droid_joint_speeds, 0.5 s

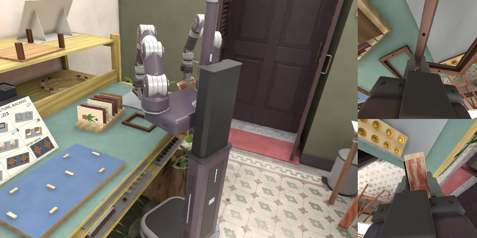R joints 30 4 50 87 0 38 -89, 373 -367 167, 1 0 -100, 86 -50 1, 49. L joints -30 37 22 83 1 38 12, 442 -35 116, -2 -1 -100, -30 -95 1, 15. Torso joints 793. Base. Camera -789 947 786, 60 -65 -46, -71 -70 6

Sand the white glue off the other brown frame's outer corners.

[-0.11, -0.18, 0.27, 0.16, -0.03, -0.81, -0.31, 0.56, 0.27, -0.14, -0.10, -0.01, 0.00, 0.23, -1.74, 1.00, 0.000, 0.000, 0.000, 0.000]
